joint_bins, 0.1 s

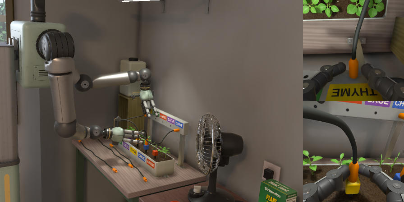R joints 5 -4 -59 67 67 -4 96, 563 -17 138, 97 -17 -15, -14 -97 19, 7, tips 0 -13 144, 23 78 145, 0 12 146, -23 79 144. L joints 44 -5 -4 59 -19 -97 -70, 706 137 215, 10 1 -99, 10 99 2, 21, tips 0 20 145, 23 -103 129, 0 -19 146, -23 -103 129. Torso joints 917. Base. Camera -318 -1597 751, 51 83 -22, 86 -51 5

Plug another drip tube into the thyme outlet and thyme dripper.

128 128 128 128 128 128 128 0 128 121 130 128 128 128 128 138 133 128 128 128 128 128 128 128 128 128 128 53 128 128 128 128 128 128 128 128 128 128 128 128 128 128 128 128
